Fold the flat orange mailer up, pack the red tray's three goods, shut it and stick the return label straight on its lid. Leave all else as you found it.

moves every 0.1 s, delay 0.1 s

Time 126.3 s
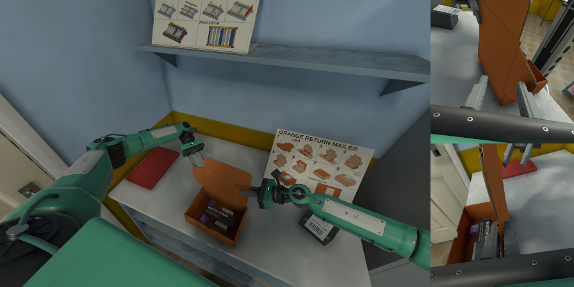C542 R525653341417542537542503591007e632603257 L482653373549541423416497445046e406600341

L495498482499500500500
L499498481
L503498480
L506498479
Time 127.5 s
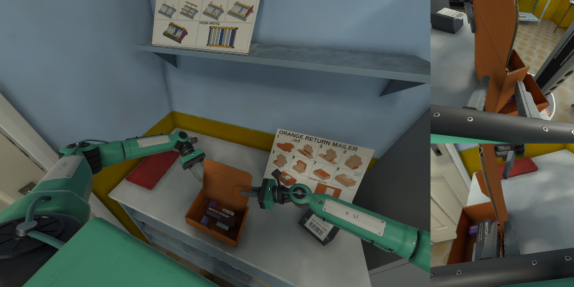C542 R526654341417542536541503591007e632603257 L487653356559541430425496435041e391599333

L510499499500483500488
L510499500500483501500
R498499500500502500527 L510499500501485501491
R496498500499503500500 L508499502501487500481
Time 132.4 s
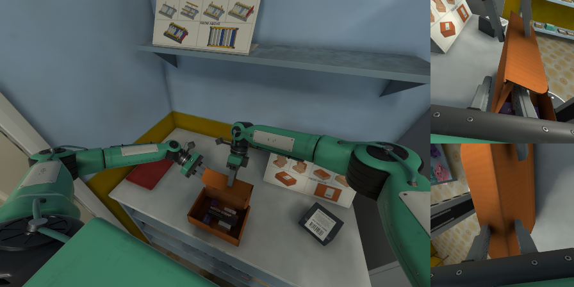C542 R514645346482589459535545582039e583571301 L493653357583542462460496408035e378597324

L463500520501501501466e493492497
Re497499501 L478509527502506501500e514503512
L501520533502512502500
L524529529503518503500
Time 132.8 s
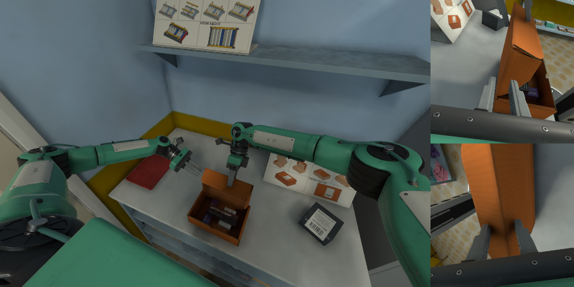C541 R515645345483590459535544582039e584570301 L480654367581543461457497410011e378595324

L538535520504521503500
L544537501505523503500
L543537482506523504500
L542537472506523504500e564515515
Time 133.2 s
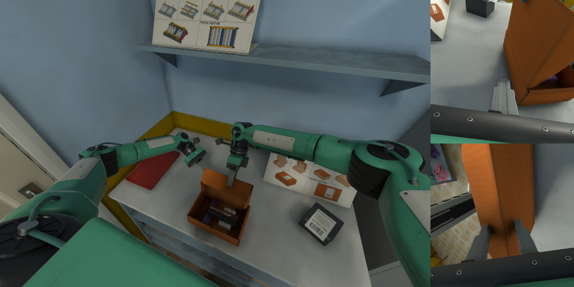C542 R514646345482590459535545582039e583570300 L490667375568547444437499423000e405606337

L540537470505523503500
L539534471505522503500
L536531469504519503500
L524519470503512502500
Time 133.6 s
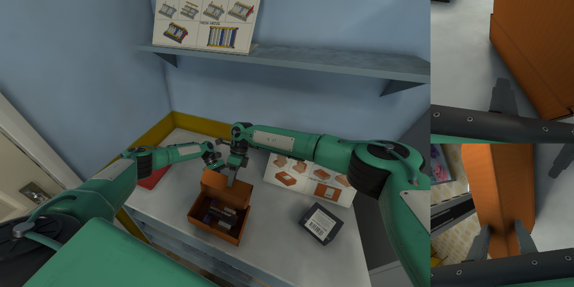C542 R514645345482590459535544582039e583570301 L510685363540555427412501452000e431613341

L513509472502505501500
L504502483
L501499494500500500500
hold
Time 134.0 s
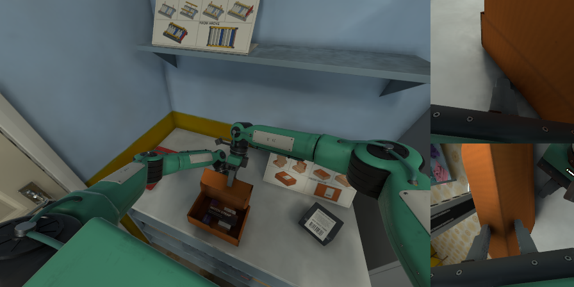C542 R514646345483590459535544582039e583570301 L517691352531558424407500463000e437616340

hold
hold
hold
L499499499
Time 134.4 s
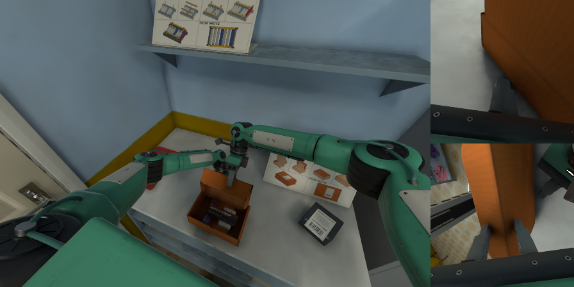C542 R514646345483590459535544582039e582570301 L517691352531557424407500463000e437616340

hold
hold
hold
R501501499501502500500 L498499494500502500500
R500500497501503500500 L496499489500503500500e498498501
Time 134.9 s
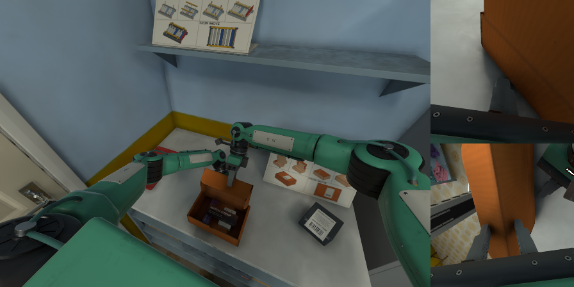C542 R514646345483590459535544582039e582570301 L517691352531557424407500463000e437616340

R499501494504502498500 L497499491
R497502491507501496500
R496503488511501495500
R494505484515500494500
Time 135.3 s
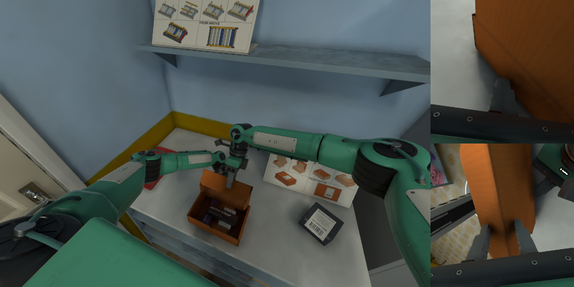C542 R513646343484592464538539583039e585568300 L516691350529557423406500465000e435616340

R493507481518500492500
R492509479519500491500
R492511479520500490500
R491513478521500489500
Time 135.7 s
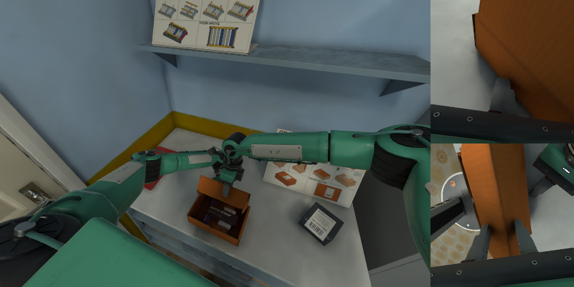C542 R510648336494599487542514590039e587558300 L516691350529557423406500465000e435616340

R492515479522500490500
R493517480521500490500e469491506
R494519482521500490500e473512507 L500499499
R494519484521500491500e479529507
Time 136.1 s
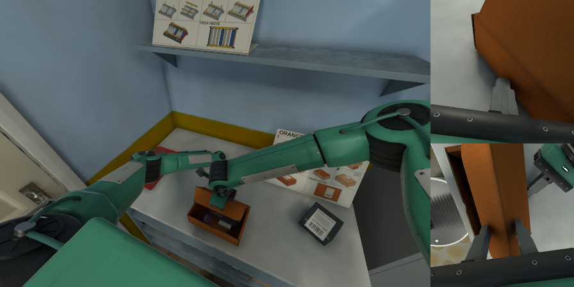C542 R506653328507599516541483589039e576549301 L516691350529557423406500465000e435616340

R495520486520500491500e481541506
R495520488519500491500e481546504 Le501503500
R496519490519500492500e480545502
R497517492517500493500e481542499
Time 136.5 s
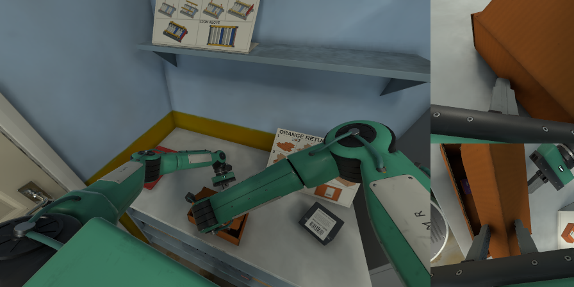C542 R503662321522586547536448578039e566563304 L516690350529557423406500465000e435615340

R497515494514500494500e487537498
R498511495509500496500e496534496
R499507496497500501500e519530494
R500504496485501506500e538527491
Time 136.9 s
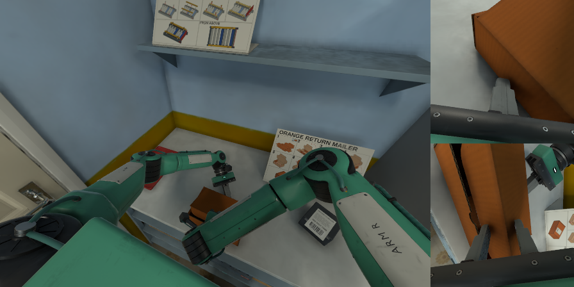C542 R502670319528572563530431566039e561580303 L516691350529557423406500465000e435616340

R500504496480500510500e539518491
R500505496479500511500
R499506495479500510500
R498507495480500509500
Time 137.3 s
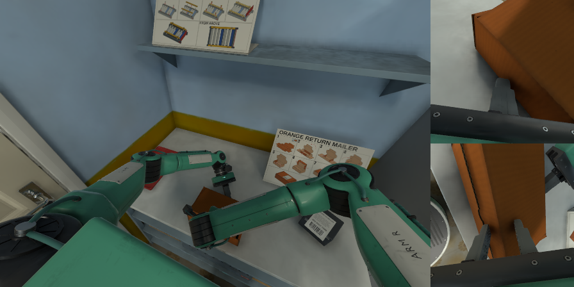C542 R501672317519589542537454580038e575588300 L516691350529557423406500465000e435616340

R498509495480500509500
R499508496481500509500
R500507498482500509500
R500506498484500508500
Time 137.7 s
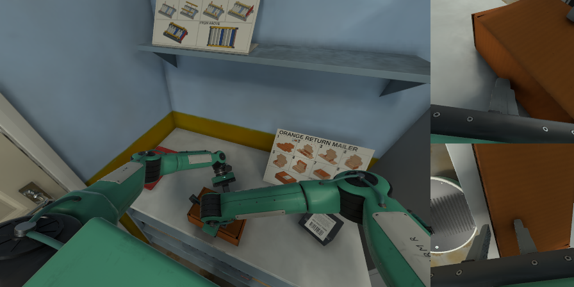C542 R501675316507599514542484590038e583591297 L516691350529557423406500465000e435616340

R500506499491500505500
R500505498498500501500
R500503499
hold
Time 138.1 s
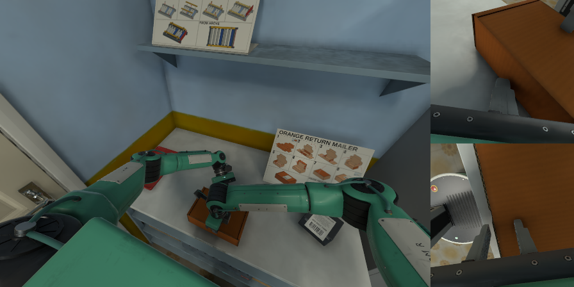C542 R500678316499600499542501591038e586595295 L516691350529557423406500465000e435616340

hold
hold
R502486499500498500500 L499491507
R504474501500494501500 L496481515
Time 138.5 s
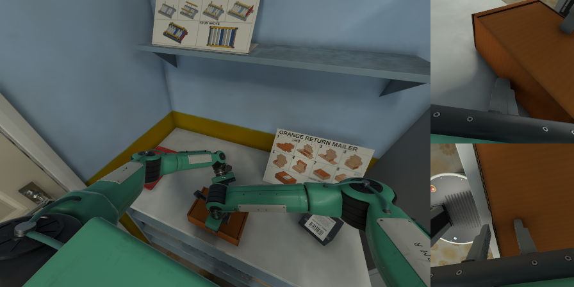C542 R500678316500600500542500591038e585595295 L516691350529557423406500465000e435616340

R510471508500483502500 L492468520
R516475514499471503500 L488459519500500500535
R519478517498464503500 L482451515501500499500e477474510
R521480519498462503500 L474450507502500497500e464473507
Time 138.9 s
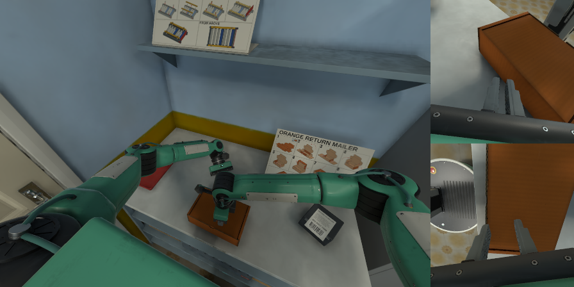C542 R505666320497600499511501599038e590587296 L511676359529557423406501465021e432610343

R520481518499462504500 L462463496504499493500
R521481518499462504500 L452476487506499489500
R520481517499462503500 L446488480508499487500
R521481517499462503500 L446492478508498486500
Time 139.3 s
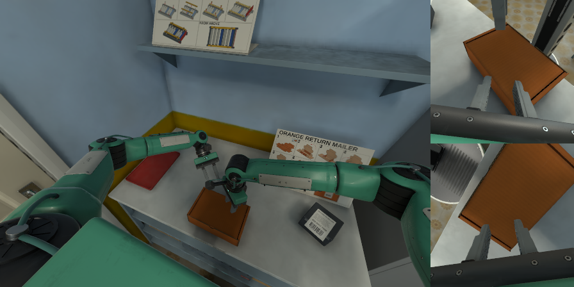C542 R514659329494600494456502590038e597580294 L494662357537560429408515465035e408601341

R521481517498463503500 L447493476508498485500
R521482517498464504500 L450493473509498484500e440479464
R516485513499471503500 L462494463511498483500e446478461
R512490509500479502500 L474495453512498481500e452478459
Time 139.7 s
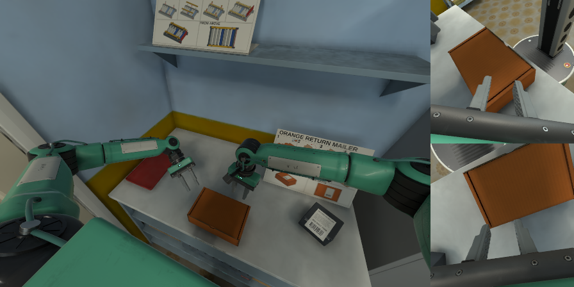C542 R523651336493599488416501555038e601575293 L472659346553559439415540466035e379594326

R506494504500489501500 L494496446511498482500
L512498444511498483500
L528499446510498484500
L537499451509498485500
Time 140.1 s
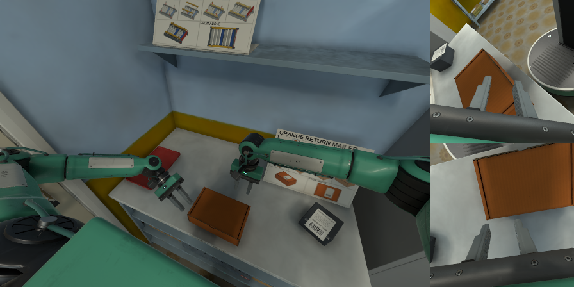C542 R525649339494599487409500542038e602574293 L472659323570552451431567473035e363585311

R501500499 L545498459509498485500
L551497465510498484500
L556496474510498484500e521536510
L560495482510499485500e528540514
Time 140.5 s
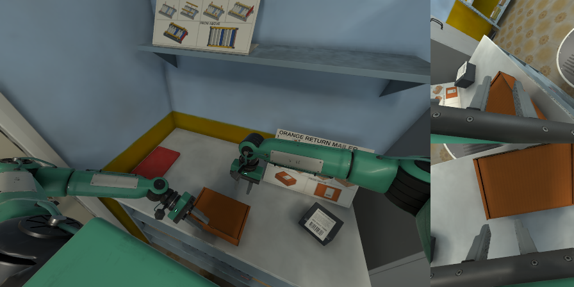C542 R525649339494599487410500543038e602574293 L491658307582541460449584482035e364593309

L564494489510498486500e535545514
L563495493509497486500e538545511
L563496494508496487500
L563496495508494489500
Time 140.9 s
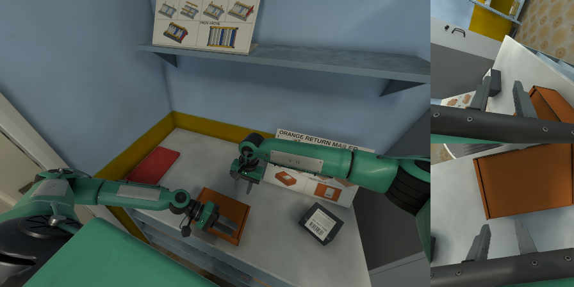C542 R525649339494599487410500543038e602574293 L518656303591527468469595493035e377611315

L563497497508489491500
L564499498507484492500
L564499499505480493500e569508534
L562501500504476496500e575511526
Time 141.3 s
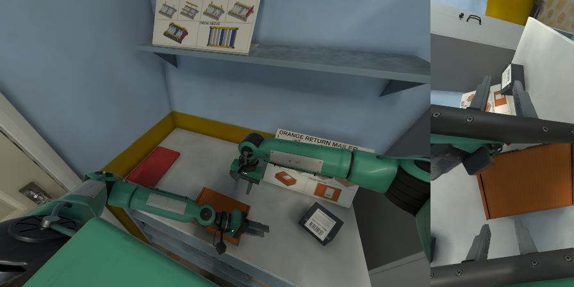C542 R525649339494599487410500543038e602574293 L545655302598516488483599499035e399623323

L561504501504471499500
L559505501503468500500
L558505500501467500500
L555504500500467500500
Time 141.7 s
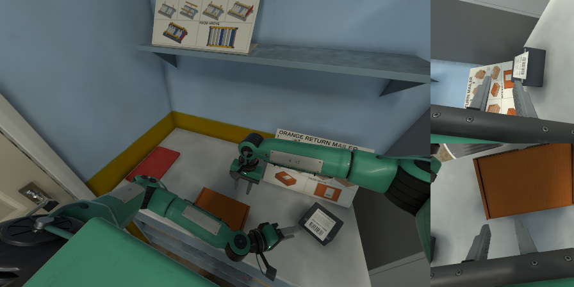C542 R525649339494599487410500543038e601574293 L571656303594513530487599496035e431633326

L543503500500473500500e565528459
L529502500500481500500
L515501501500490500500
hold
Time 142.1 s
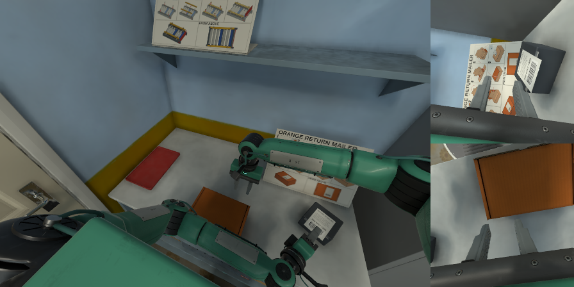C541 R525649339494599487410500543038e601574294 L587657303578513561489599492035e458646310

hold
L499499499500500500500
hold
hold
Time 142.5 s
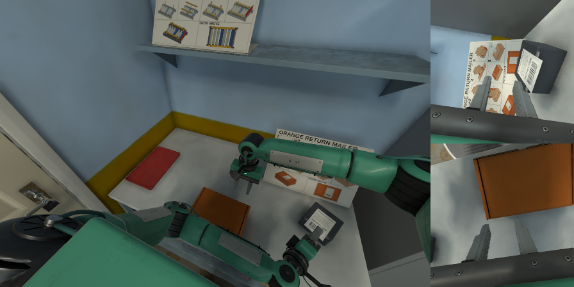C542 R525649339494599487410500543038e601574293 L588657303578514562489599492035e460647308

hold
R499499500
hold
hold
hold
